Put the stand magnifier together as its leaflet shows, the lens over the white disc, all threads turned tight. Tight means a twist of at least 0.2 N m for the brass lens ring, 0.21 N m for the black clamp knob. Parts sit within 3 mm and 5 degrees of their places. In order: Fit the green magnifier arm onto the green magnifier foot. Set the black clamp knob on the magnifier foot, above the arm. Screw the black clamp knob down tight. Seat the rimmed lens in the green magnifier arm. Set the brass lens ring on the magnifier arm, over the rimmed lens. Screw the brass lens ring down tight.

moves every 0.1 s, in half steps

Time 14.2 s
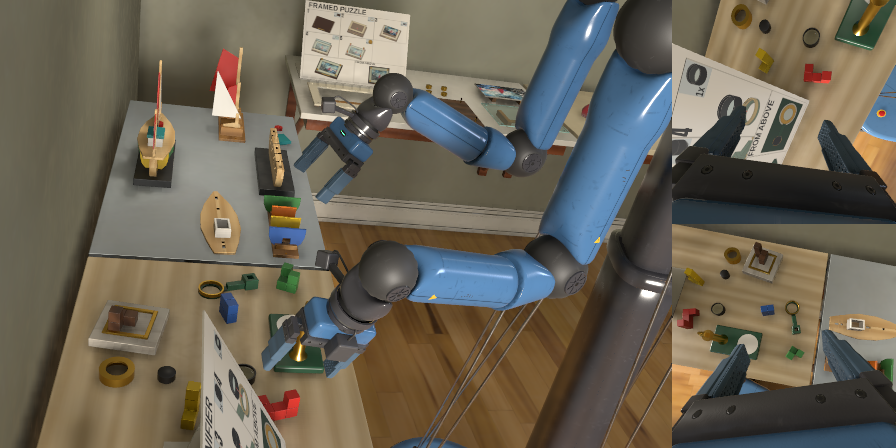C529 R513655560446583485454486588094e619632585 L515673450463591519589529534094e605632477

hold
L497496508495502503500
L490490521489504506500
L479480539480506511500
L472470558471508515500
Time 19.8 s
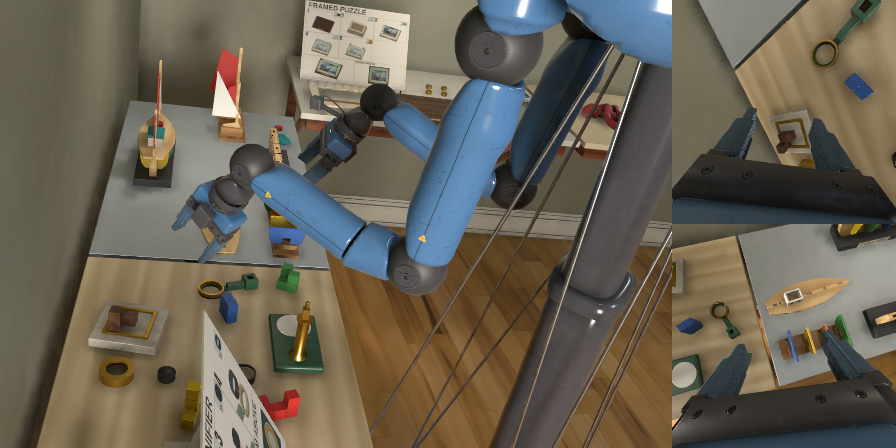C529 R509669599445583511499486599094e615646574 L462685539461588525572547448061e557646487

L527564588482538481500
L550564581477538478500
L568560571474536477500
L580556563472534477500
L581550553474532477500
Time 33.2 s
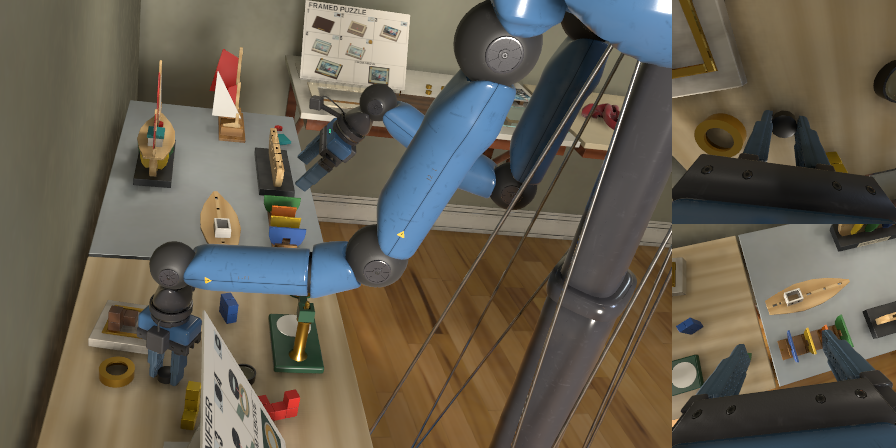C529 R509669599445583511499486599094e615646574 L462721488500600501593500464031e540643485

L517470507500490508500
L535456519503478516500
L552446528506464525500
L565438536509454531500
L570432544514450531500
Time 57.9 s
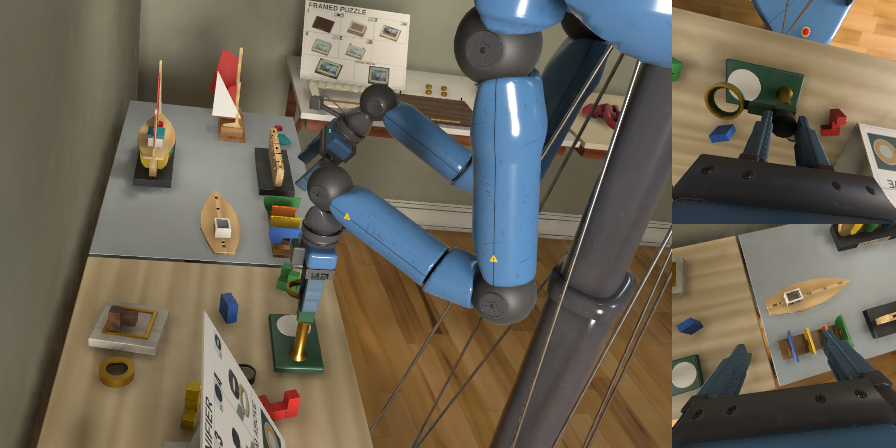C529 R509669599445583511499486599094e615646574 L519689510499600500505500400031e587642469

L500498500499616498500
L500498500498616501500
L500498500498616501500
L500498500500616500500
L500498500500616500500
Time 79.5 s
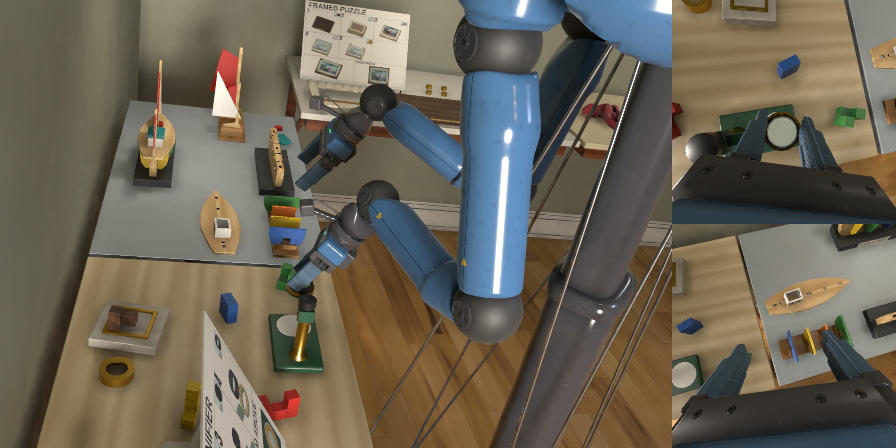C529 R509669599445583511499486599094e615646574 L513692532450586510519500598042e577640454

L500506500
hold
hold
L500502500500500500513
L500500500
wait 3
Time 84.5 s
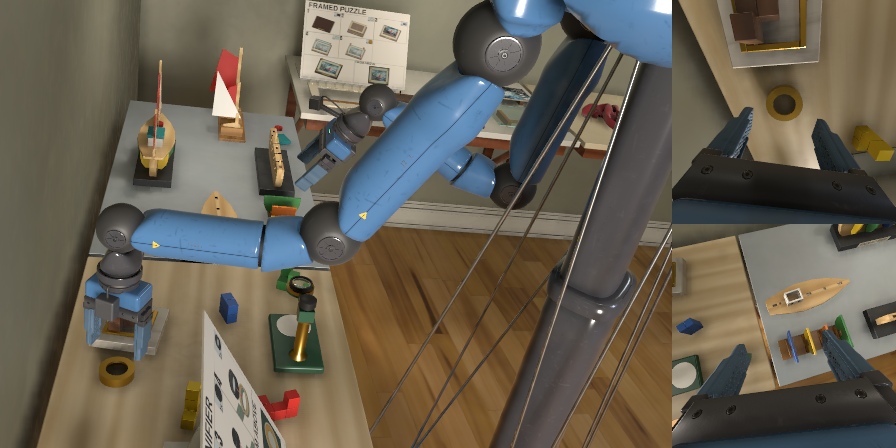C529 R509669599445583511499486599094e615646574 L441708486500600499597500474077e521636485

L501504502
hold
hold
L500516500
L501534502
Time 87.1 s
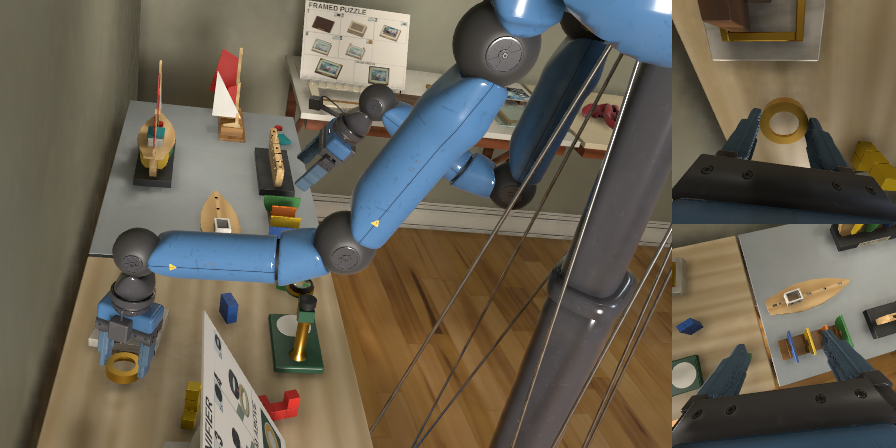C529 R509669599445583511499486599094e615646575 L447714483492600500598508481058e527639484

L562454491505480524500
L572446509510476526500
L577444527512474526500
L579442545515474523500
L577442562520474517500
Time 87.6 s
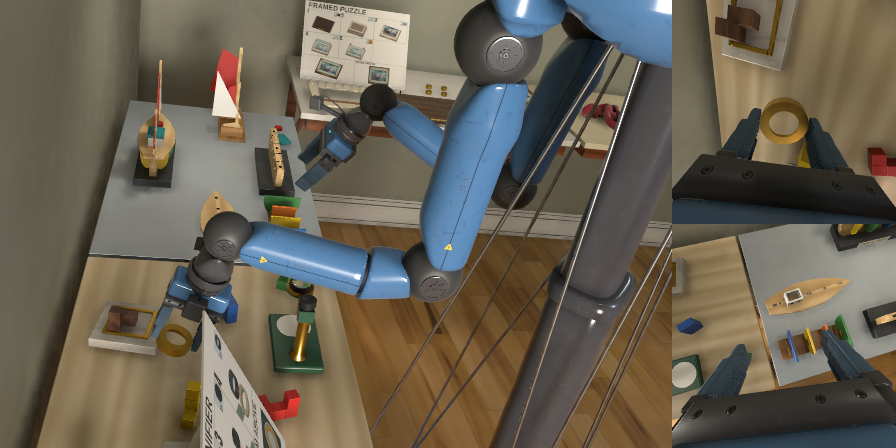C529 R509669599445583511499486599094e615646575 L467699490469595506595531507058e562646484

L575446573520476511500
L572452578518476505500
L573456582516478499500
L574460584515478493500
L576466584510478486500
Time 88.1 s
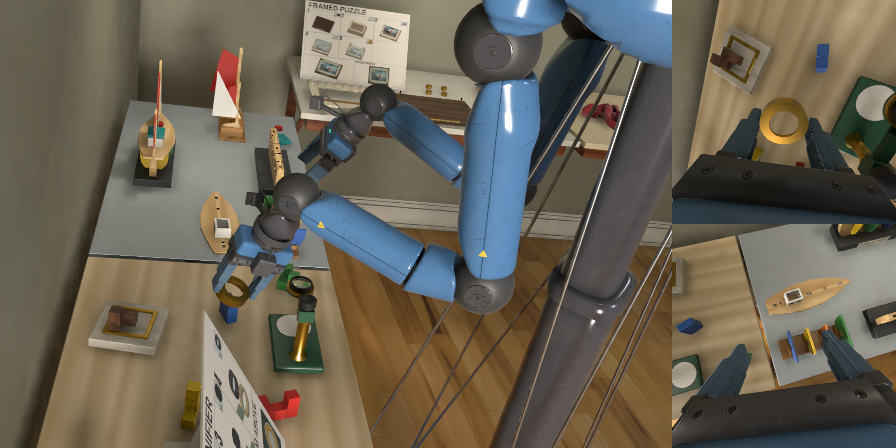C529 R509669599445583511499486599094e615646575 L488686512466593512590529532058e581644478

L581474582508478479500
L589482579502476472500
L591494571496476466500
L588510555491478463500
L574522536489482466500
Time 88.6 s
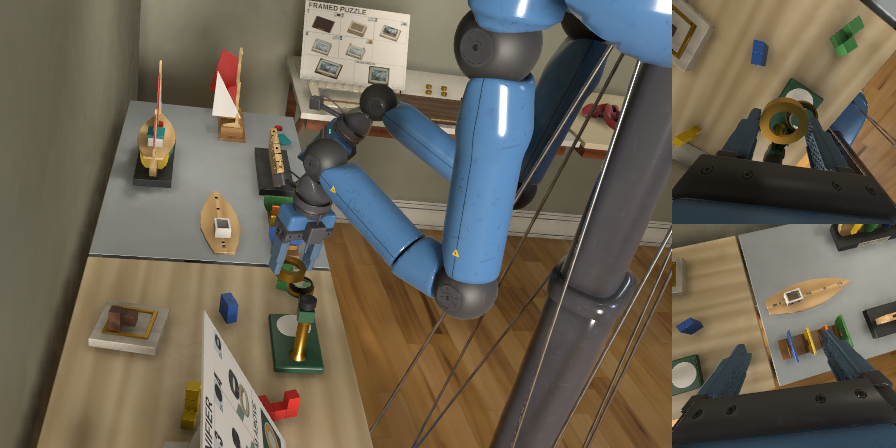C529 R509669599445583511499486599094e615646574 L511684530491600504586506551058e574645474

L545526518490490476500
L523522508494496487500
L509512501
hold
hold
hold
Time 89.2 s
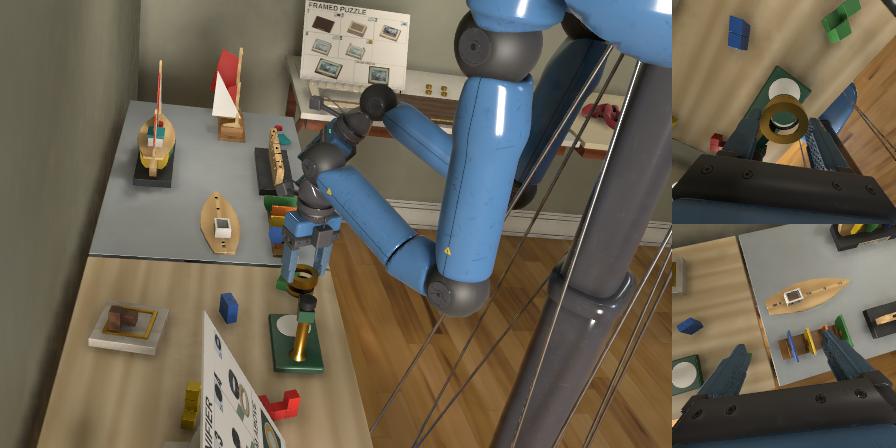C529 R509669599445583511499486599094e615646574 L516688531499600500584501554058e571646475

hold
hold
L500502500501500498500
L500506500
L500508500500500500500
L500508500
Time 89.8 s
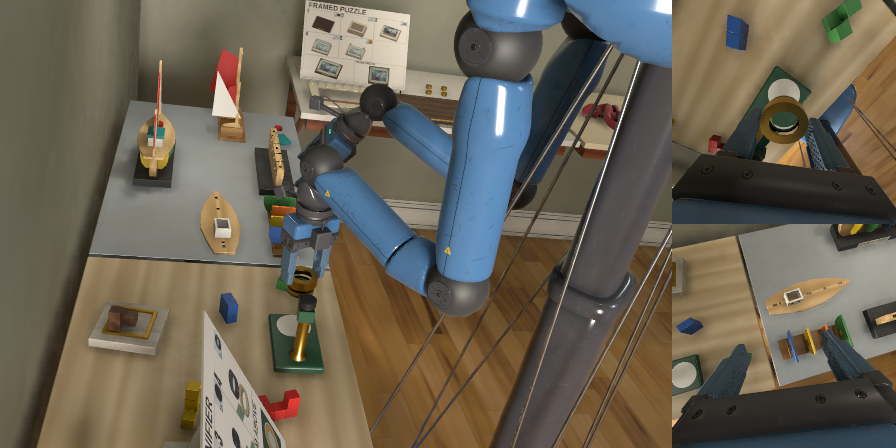C529 R509669599445583511499486599094e615646574 L516690531500600500584500554058e571646475

L500510500
L502510499
L502508499
L500508500
L500506500
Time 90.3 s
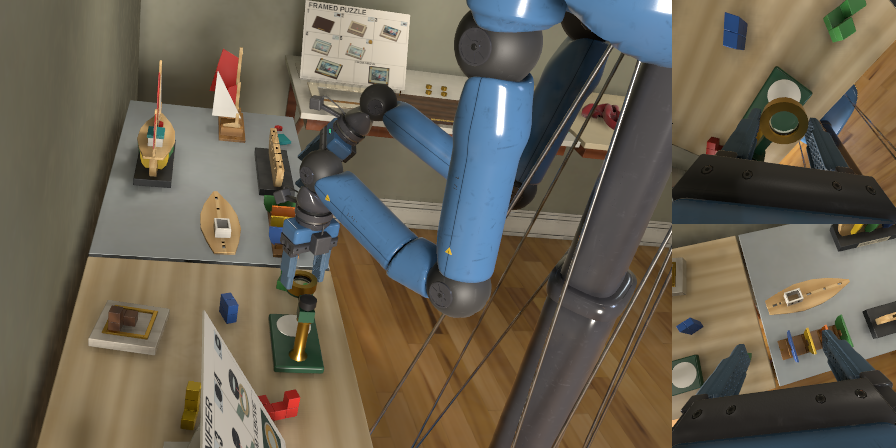C529 R509669599445583511499486599094e615646574 L516692531500600500584500554058e572645475

L500506500
hold
L498500501
L500500500
hold
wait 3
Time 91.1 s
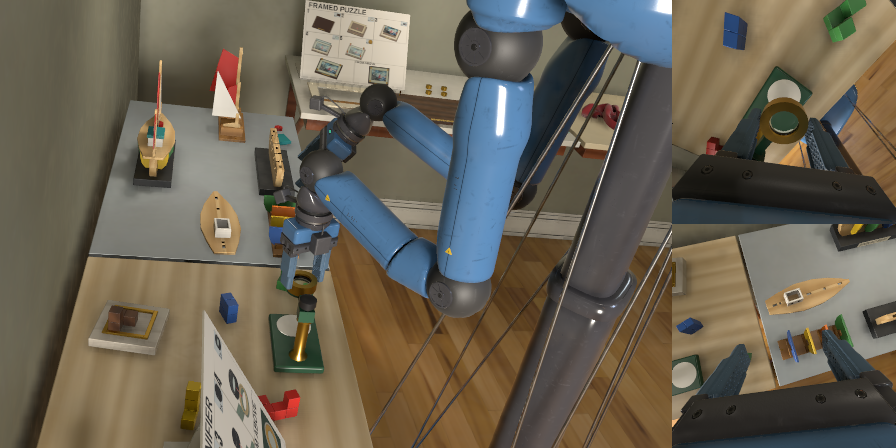C529 R509669599445583511499486599094e615646574 L516692531500600500584500554058e572645475

hold
L500500500500508500500
L500500500500524500500
L500500500500562500500
L500500500500598500500
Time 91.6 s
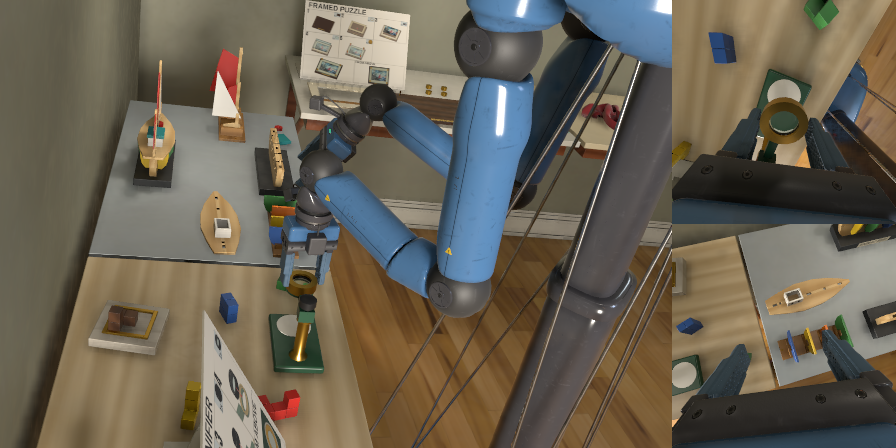C529 R509669599445583511499486599094e615646575 L516692531500600500598500522058e572645475

L500500500500612500500
L500500500500614500500
L500500500500614500500
L500500500500616500500
L500500500500616500500
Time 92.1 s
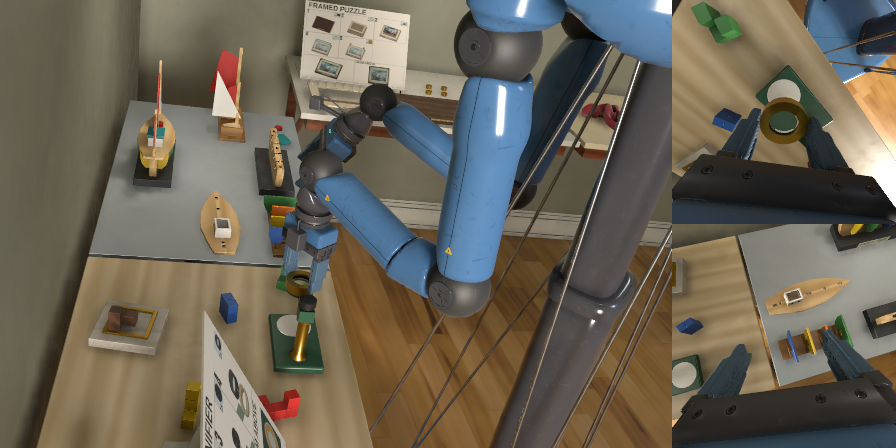C529 R509669599445583511499486599094e615646574 L516692531500600500564500423058e572645475

L500500500500614500500
L500500500500614500500
L500500500500616500500
L500500500500616500500
L500500500500614500500
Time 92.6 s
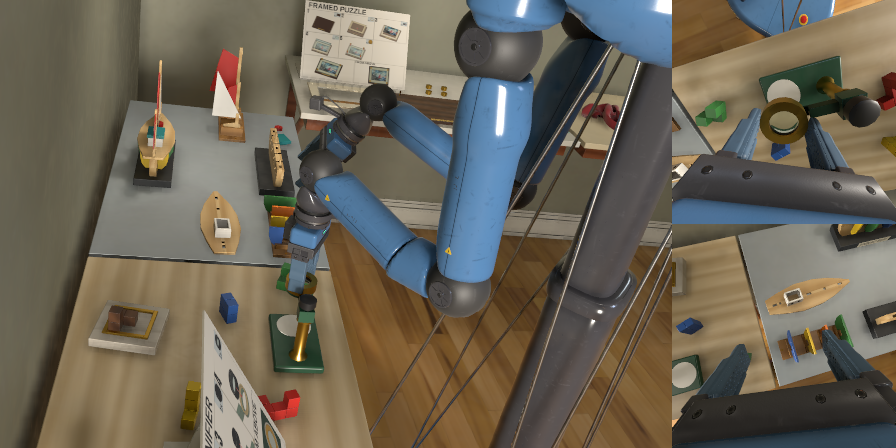C529 R509669599445583511499486599094e615646574 L516692531500600500459500409058e572645475

L500500500500614500500
L500500500500616500500
L500500500500616500500
L500500500500616500500
L500500500500616500500
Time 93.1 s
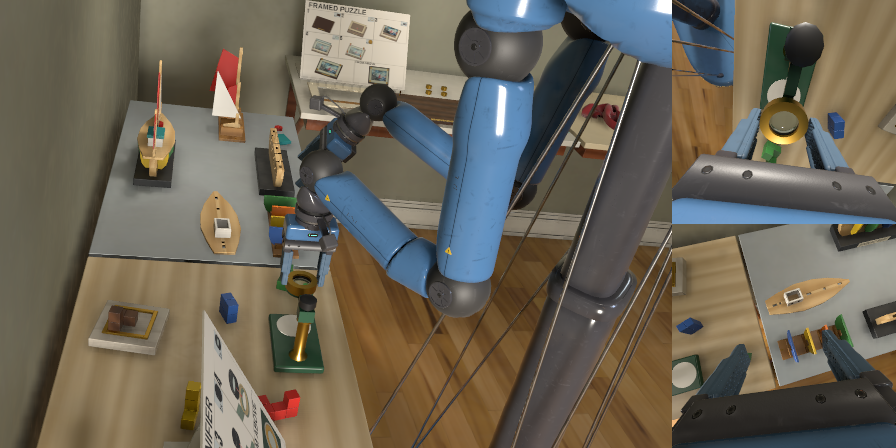C529 R509669599445583511499486599094e615646574 L516692531500600500400500496058e571645475

L500500500500616500500
L500500500500616500500
L500500500500614500500
L500500500500614500500
L500500500500616500500
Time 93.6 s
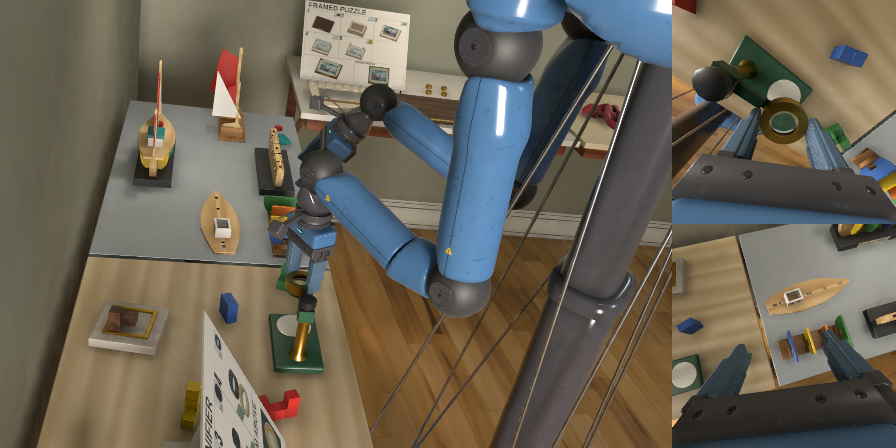C529 R509669599445583511499486599094e615646574 L516692531500600500452500588058e572645475

L500500500500616500500
L500500500500614500500
L500500500500614500500
L500500500500608500500
L500500500500566500500
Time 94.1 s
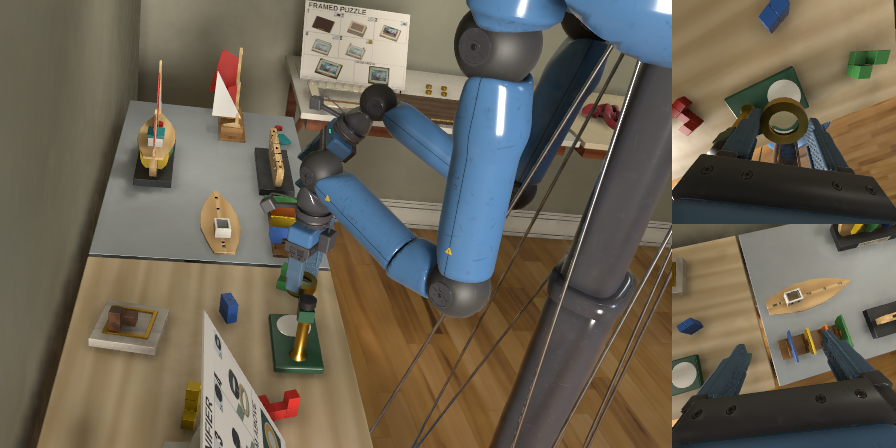C529 R509669599445583511499486599094e615646574 L516692531500600500551500586058e572645475

L500500500500522500500
hold
hold
L500500500500492500511
L500500500500476500500
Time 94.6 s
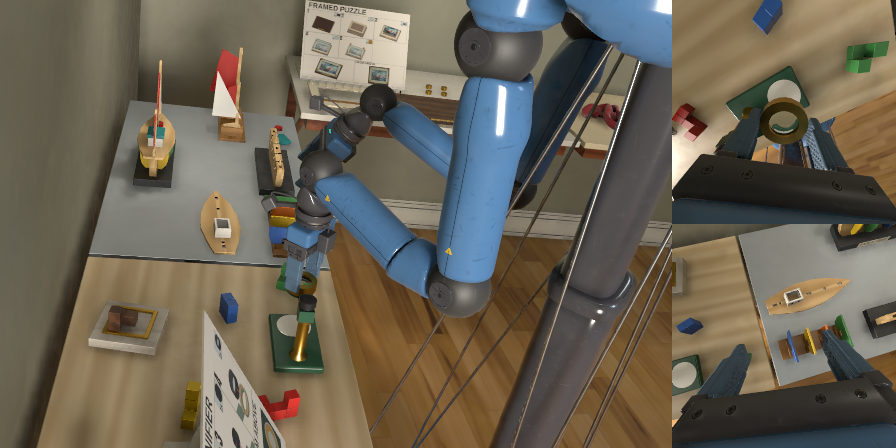C529 R509669599445583511499486599094e615646574 L516692531500600500550500587058e572645475

L500500500500438500500
L500500500500402500500
L500500500500388500500
L500500500500386500500
L500500500500386500500
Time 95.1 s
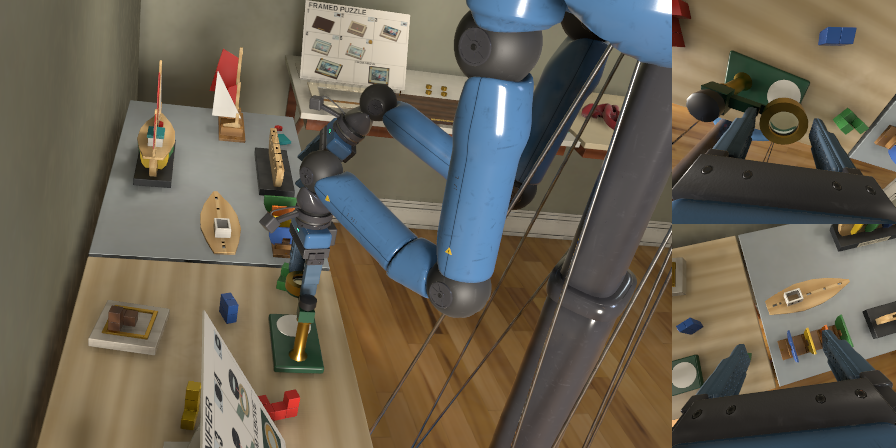C529 R509669599445583511499486599094e615646575 L516692531500600500458500591069e572645475

L500500500500384500500
L500500500500384500500
L500500500500386500500
L500500500500386500500
L500498500500384500500
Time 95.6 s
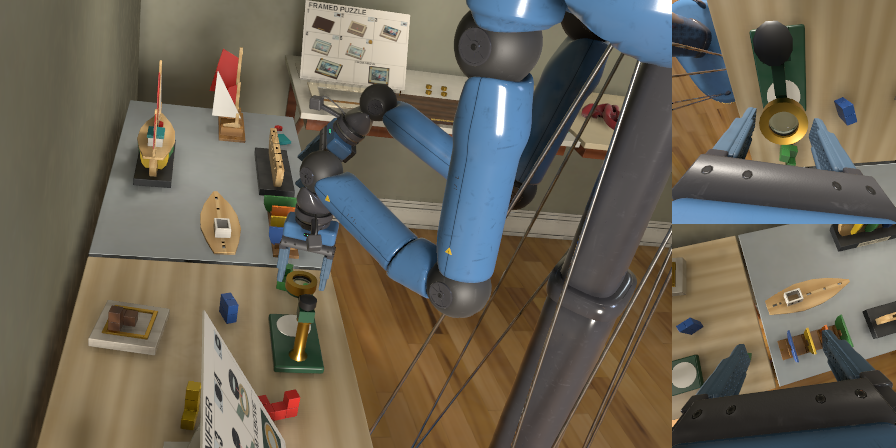C529 R509669599445583511499486599094e615646574 L516692531500600500400500503069e572645475

L500498500500384500500
L500500500500386500500
L500500500500386500500
L500500500500384500500
L502500499500384500500
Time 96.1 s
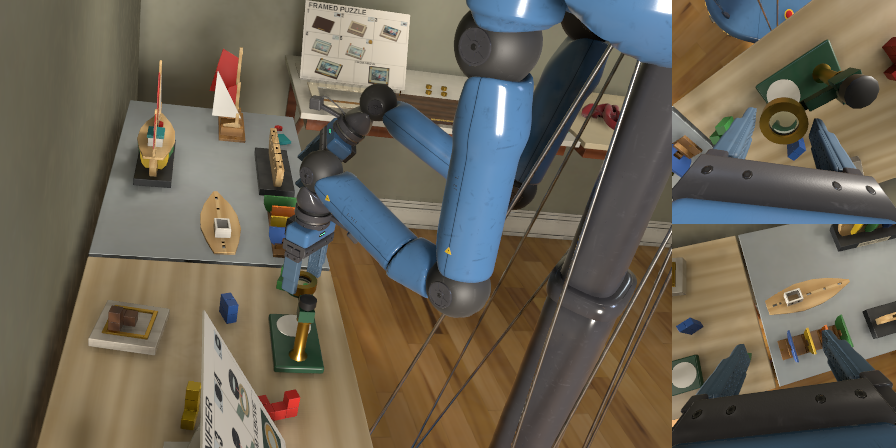C529 R509669599445583511499486599094e615646574 L516692531500600500454500411069e571645475

L502498499502386499500
L500498500502386499500
L500500500500384500500
L500500500500384500500
L500500500500384500500
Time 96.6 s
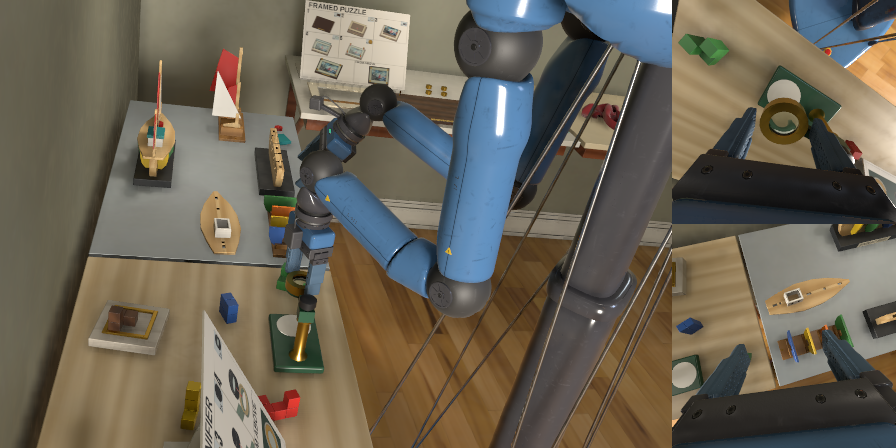C529 R509669599445583511499486599094e615646574 L516692531500600500559500419069e572645475

L500500500500384500500
L500500500500386500500
L500500500500386500500
L500500500500384500500
L500498500500384500500
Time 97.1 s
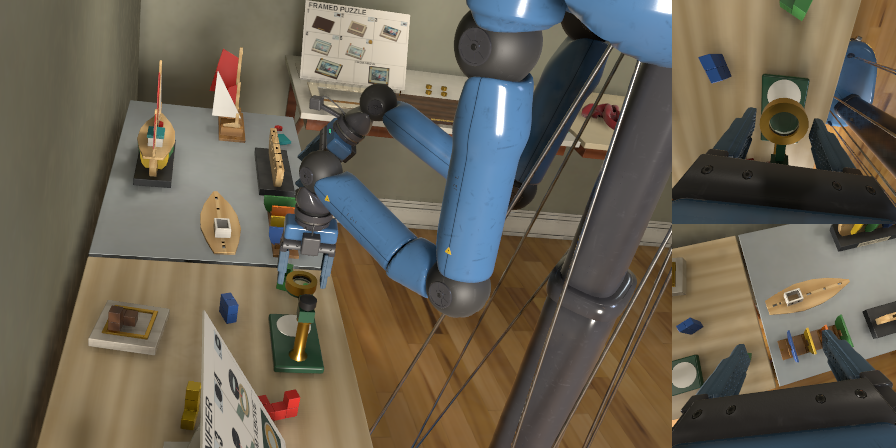C529 R509669599445583511499486599094e615646574 L516692531500600500599500517069e571645475

L500498500500394500500
L500500500500434500500
L500500500500478500500
hold
hold
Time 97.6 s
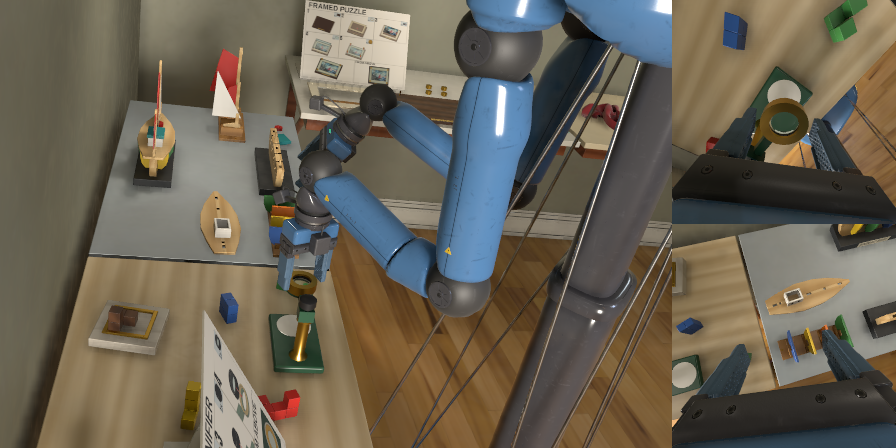C529 R509669599445583511499486599094e615646574 L516692531500600500584500554069e571646475

L502500499500510500460
L502500499500524500460
L500500500500560500460
L500500500500598500500
L500500500500612500460
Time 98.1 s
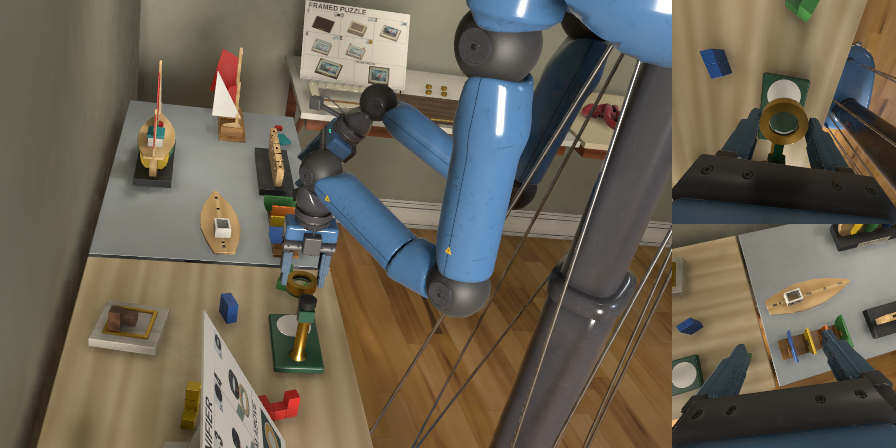C529 R509669599445583511499486599094e615646574 L516692531500600500600500501058e571645475

L500500500500614500490
L500500500500616500490
L500500500500616500490
L500500500500616500500
L500500500500616500500
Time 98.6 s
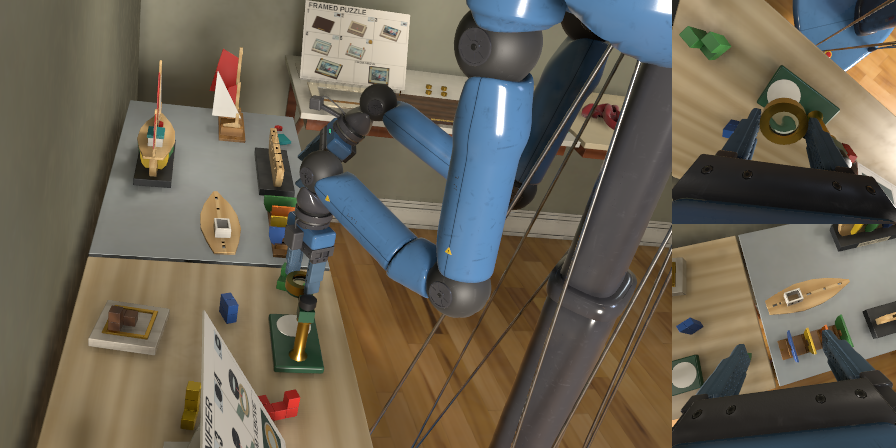C529 R509669599445583511499486599094e615646574 L516692531500600500545500411058e572645475

L500500500500614500500
L500500500500614500500
L500500500500616500500
L500500500500616500500
L500500500500616500500
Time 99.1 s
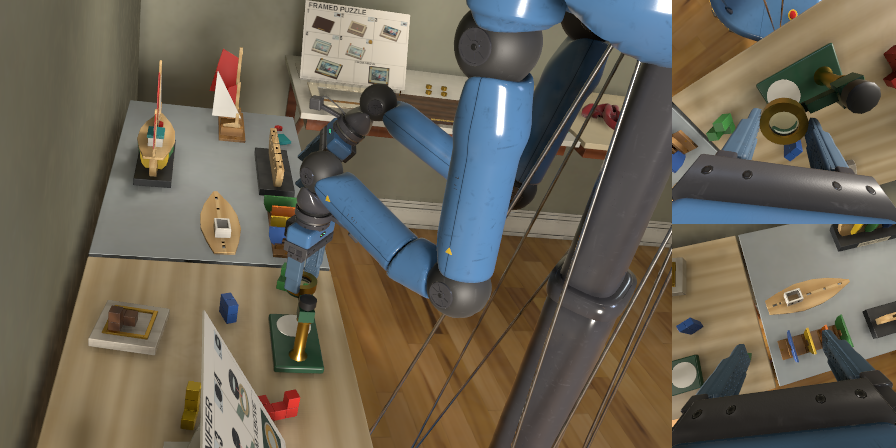C529 R509669599445583511499486599094e615646574 L516693531500600500440500420058e572645475

L500500500500616500500
L500500500500614500500
L500500500500614500500
L500500500500616500500
L500500500500616500500
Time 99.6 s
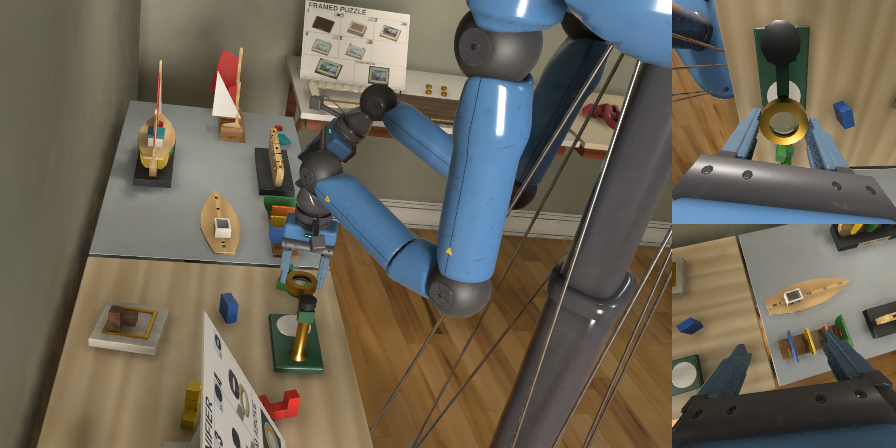C529 R509669599445583511499486599094e615646574 L516693531500600500402500518058e572645475

L500500500500616500500
L500500500500614500500
L500500500500616500500
L500500500500616500500
L500500500500616500500
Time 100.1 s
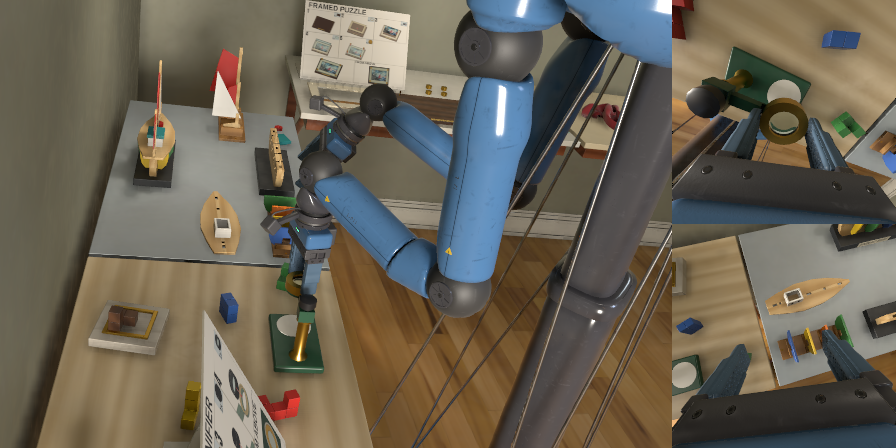C529 R509669599445583511499486599094e615646574 L516693531500600500473500596058e572645475

L500500500500614500500
L500500500500614500500
L500500500500608500500
L500498500500566500500
L500498500500522500500
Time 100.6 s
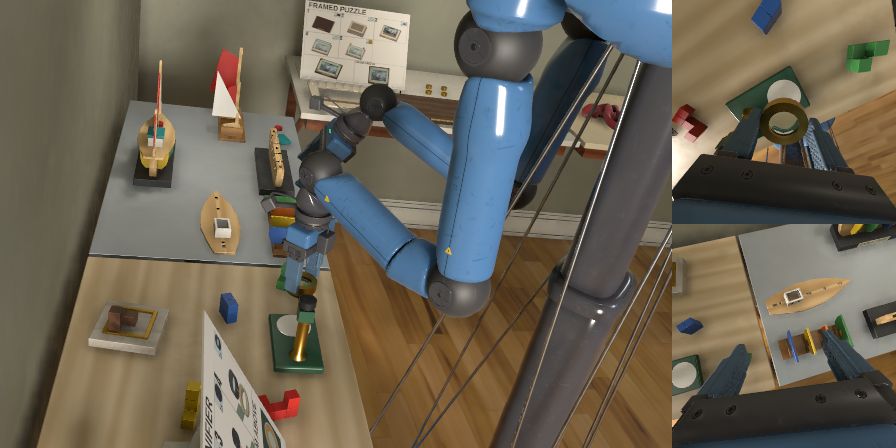C529 R509669599445583511499486599094e615646574 L516693531500600500554500584058e572646475

hold
hold
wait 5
L500496500500492500511
L500496500500476500500
L500496500500438500500
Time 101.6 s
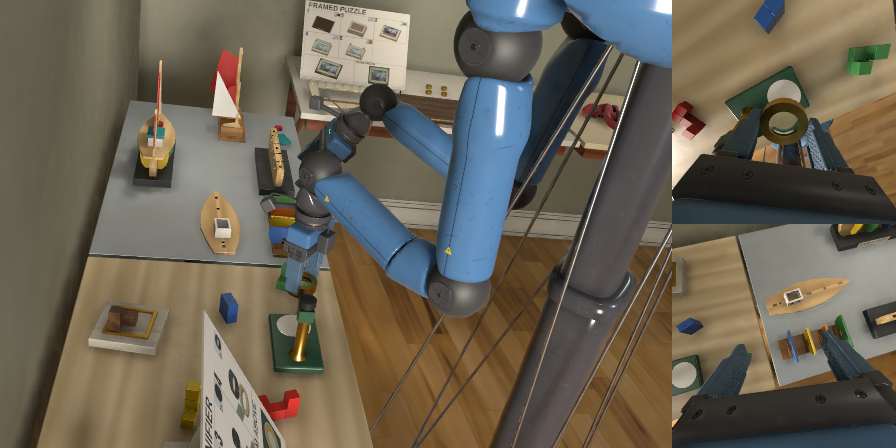C529 R509669599445583511499486599094e615646574 L516693531500600500547500588058e572646475

L500496500500402500500
L502500499500388500500
L502500499500386500500
L500500500500386500500
L500500500498384501500
